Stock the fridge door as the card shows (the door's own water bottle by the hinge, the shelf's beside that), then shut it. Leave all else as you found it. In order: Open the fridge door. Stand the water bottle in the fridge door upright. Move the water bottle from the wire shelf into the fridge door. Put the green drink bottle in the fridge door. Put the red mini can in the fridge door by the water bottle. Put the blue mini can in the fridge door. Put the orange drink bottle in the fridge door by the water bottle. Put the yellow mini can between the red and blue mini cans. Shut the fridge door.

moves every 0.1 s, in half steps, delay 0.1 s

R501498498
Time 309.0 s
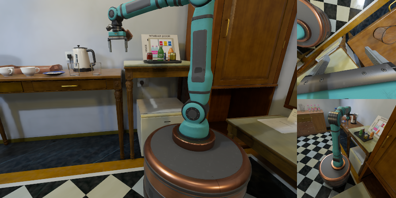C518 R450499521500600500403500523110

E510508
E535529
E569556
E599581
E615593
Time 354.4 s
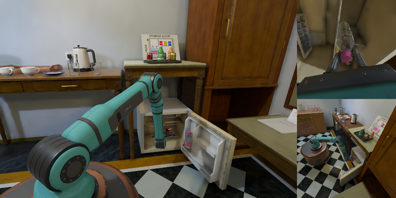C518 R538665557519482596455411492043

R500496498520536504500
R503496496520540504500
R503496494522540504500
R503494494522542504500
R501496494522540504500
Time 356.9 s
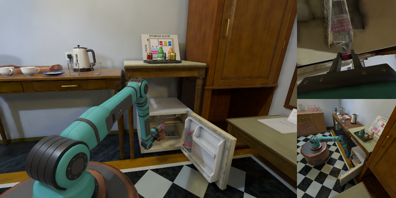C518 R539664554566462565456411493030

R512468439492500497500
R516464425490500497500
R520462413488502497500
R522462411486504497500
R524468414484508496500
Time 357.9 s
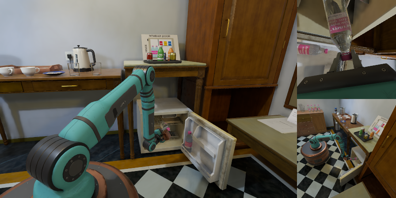C518 R549655524575479563453416528030

R531502470473532497500
R530502473473532498500
R528500475472532499500
R526500475472530498500
R524500476470528500500
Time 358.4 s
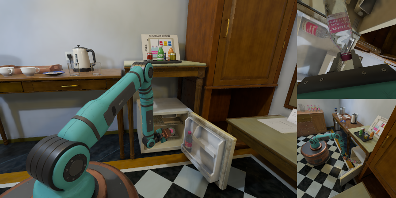C518 R556657517588491547463427557030

R521500475469528499500
R519496479469528501500
R517496479468526502500
R516496483468526504500
R514496484467524504500
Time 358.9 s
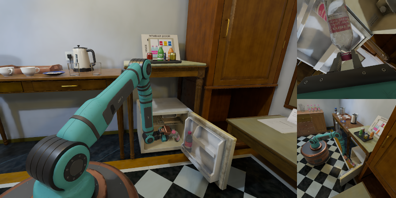C518 R560657513596503529478445581030

R514494487465524505500
R515492489466522507500
R514492490464522508500
R515492492465522508500
R516492495465520509500
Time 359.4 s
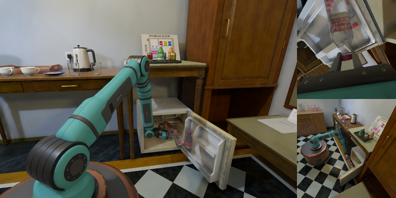C518 R563657510599514509496470595030

R518490497465520510500
R522490500466518512500
R526490505468518513500
R535492510475514511500
R539494513483510510500
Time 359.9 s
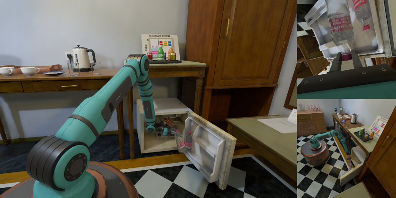C518 R568656511597523492510494599030

R540496514491504505500
R534496512
R521496507498500498500
hold
hold
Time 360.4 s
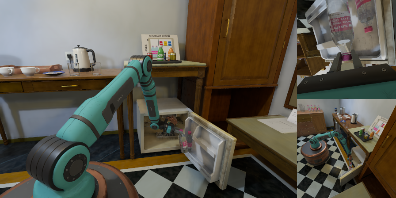C518 R575656513596526487513500599030

R500496498
hold
R502496500
R510496503498500498500
R523496507496500499500
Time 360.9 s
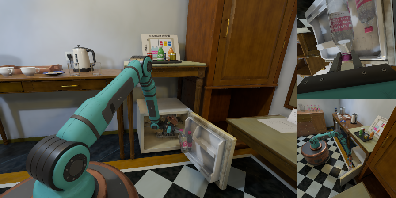C518 R575656513596526487513501599030

R538498511496500497500
R546500514496500499500
R551500515
R549498518
R545496516498498500500
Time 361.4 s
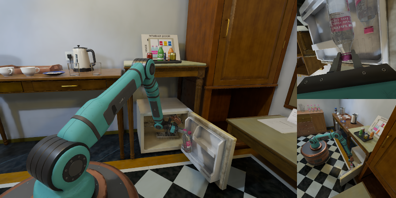C518 R585657517596526486514504599030

R542496514
R540498513
R538500513500500502500
R536506509501500504500
R531512506501500506500
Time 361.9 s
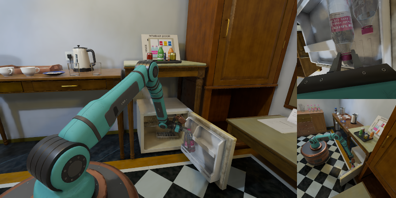C518 R594658520595528486513505599030

R529518502501500508500
R524526501501500510500
R524528501502500512500
R520532499502500512500
R520532499502500514500
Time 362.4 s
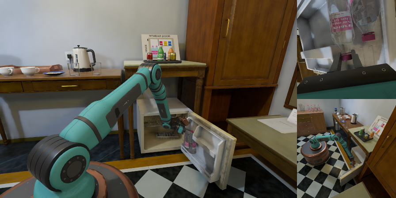C518 R600665520592536486513505599030

R518530500502500514500
R516526500504500514500
R512524500506500511500
R508520499507500509500
R506516499507500507500
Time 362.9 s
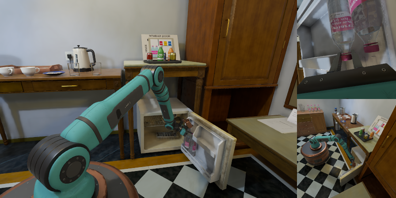C518 R603672520588545487513504599030

R502510498
R500506500502500504500
hold
R500498500500500502510
R500498498500500500506
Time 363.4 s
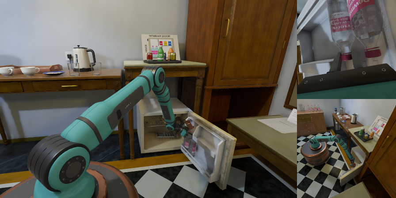C518 R604674520587548488513502599039

hold
hold
hold
hold
R498496500
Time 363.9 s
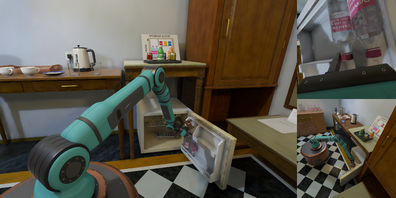C518 R604674520587548488513502599036

R496494502
R490492503
R484488504
R472482505
R460476505
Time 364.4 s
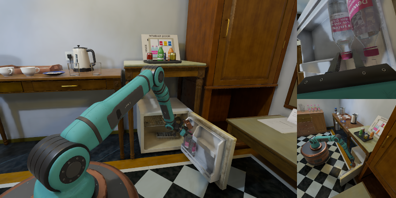C518 R601673521587548488512502599036

R442468505
R426462501
R413446499500496502500
R407436496500490504500
R409418493498484504500
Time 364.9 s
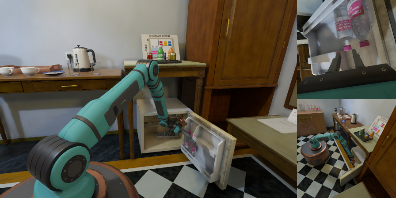C518 R585664521587548490510502599036

R412408489499480506500
R419398488498478506500
R425390485498478506500
R430386486498478506500
R432384484498478506500
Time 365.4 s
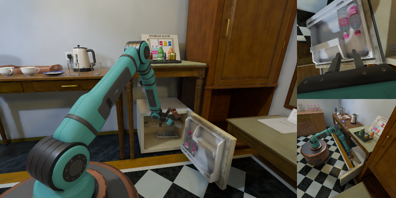C518 R567642519586552504493504600036

R437384484498476504500
R437382484498476502500
R439380486500478500500
R439380487502478500500
R442380486502478498500
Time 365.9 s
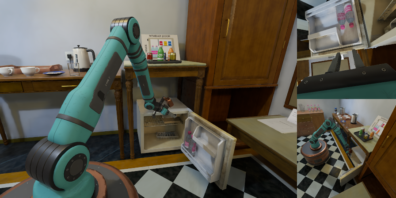C518 R553617516583553518476504597036

R442380486502478499535
R442378485505478497500
R439378487505478497500
R440378485506478496500
R441378485506478496500
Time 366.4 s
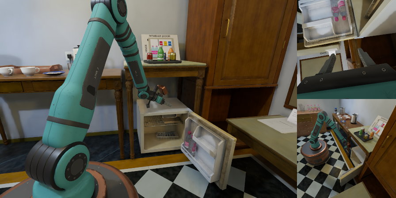C518 R540591513580550534460502592071

R442378483507478494500
R440380482507480495500
R439378484508480493500
R440378485510478494500
R439378485509478493500
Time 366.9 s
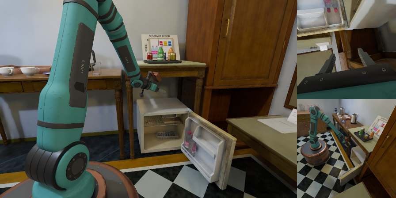C518 R527564510575544549446499584071

R437378483510478492500
R435378484510478492500
R436378482512476491500
R438378481510476490500
R438378480512478489500
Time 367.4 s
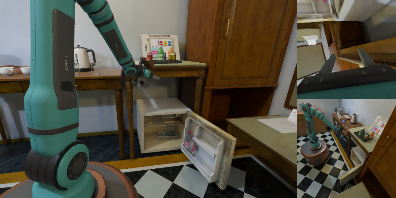C518 R513538506568535564432497573071

R436380478511480488500
R435380477511480489500
R436378476512480489500
R436378477513480491500
R436378473512480490500
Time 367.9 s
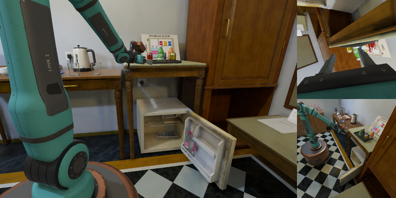C518 R499512501560524577421498562071

R435378472514480489500
R433378470514480489500
R435380470515482490500
R436384468512482490500
R437388470513482490500
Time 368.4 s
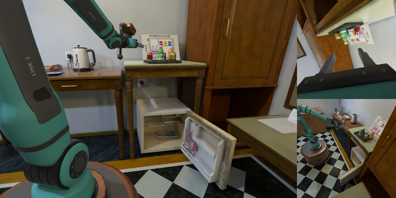C518 R484486495550511586413499550071

R445404472511484491500
R456424478511488494500
R475454486
hold
R496494497
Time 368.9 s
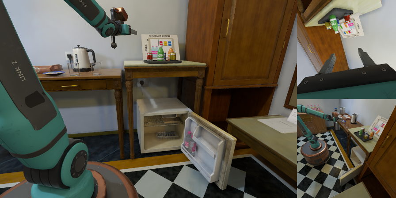C518 R476471491543504590410500543071

hold
hold
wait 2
B500502499
B502507497
B504515494
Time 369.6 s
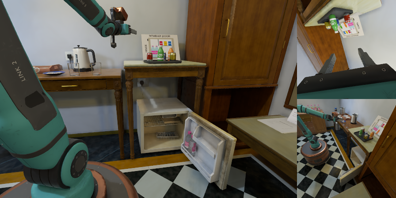C518 R476471491543504590410500543071

B507524491
B509533489
B511541486
B512547483
B514553480
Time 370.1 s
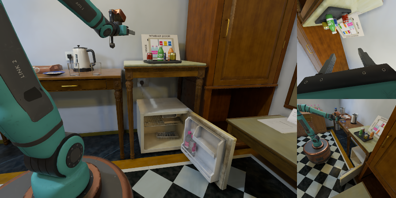C518 R472471503547504588412500547071

B516558478
B518563477
B519567476
B519570474
B520571473
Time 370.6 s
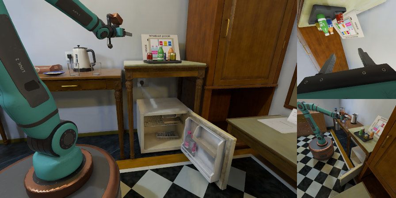C518 R465471526554504584416500554071

B520572473
B520572474
B519570474
B519567475
B518564476
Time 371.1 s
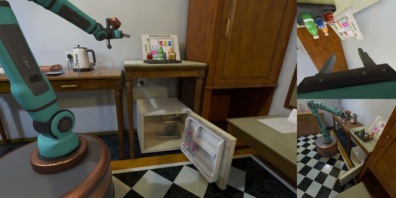C518 R460471551562504578422500562071

B517560478
B515555480
B513549482
B511543484
B509535487
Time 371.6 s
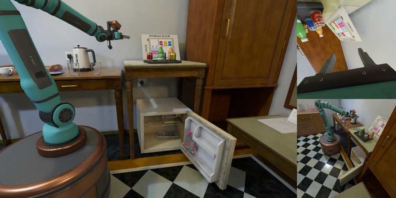C518 R458471570567504574426500567071

B507527490
B505518493
B503510496
hold
hold
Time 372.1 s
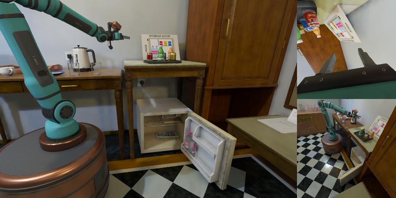C518 R458471576569504572428500569071

hold
hold
hold
R516502485500504500500
R537506470500508500500
R565512449499512501500
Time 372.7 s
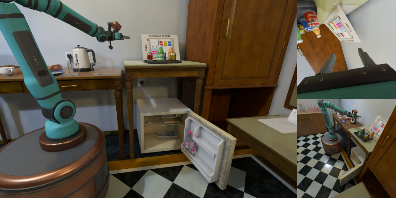C518 R459472575570504571428500570071

R584516434499516501500
R595520422499518501500
R602522420499520501500
R604524421497520503500
R605526424497520503478
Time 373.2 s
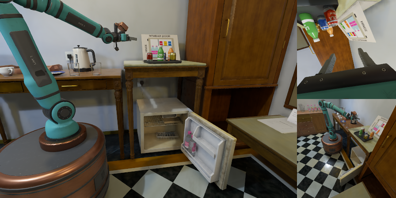C518 R476475562577506564436500577071

R607528429498520503500
R609528437499520502500
R611532456499516502500
R607530475499514502500
R591528493
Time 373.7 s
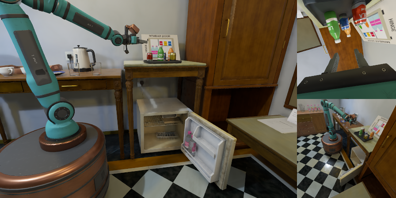C518 R502483548585509552448500585049

R569524506
R540512507
hold
R503498499
hold
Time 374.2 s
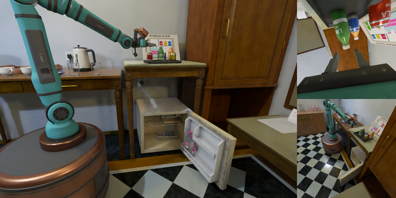C518 R514487549586509550450500587049

hold
R509500505
R521500512
R536502518499502497500
R544502523
